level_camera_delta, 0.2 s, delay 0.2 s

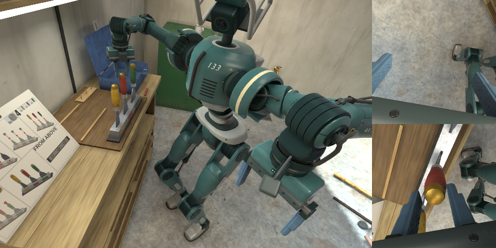R -239 447 900, -1 100 1, 87 0 48, 36. L 204 358 232, 0 100 0, -55 0 83, 110. Base. Camera 1481, 8 61 79, 99 -13 0

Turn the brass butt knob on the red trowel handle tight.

R500500500500396499500 L500500500 B500500500
